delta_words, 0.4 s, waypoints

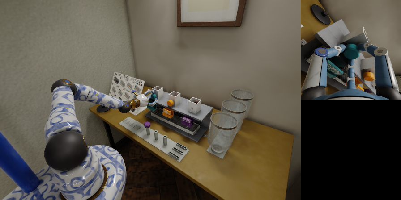R -25 529 909, 67 19 72, 70 -49 -52, 36, tips 0 -24 146, 24 13 146, -22 14 146. Base. Camera 716, -4 52 85, 100 8 0

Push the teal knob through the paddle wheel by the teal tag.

R right 1 down 1 away 1 tipaway 0 close 13t500499500i501500500m499500500 B500500500
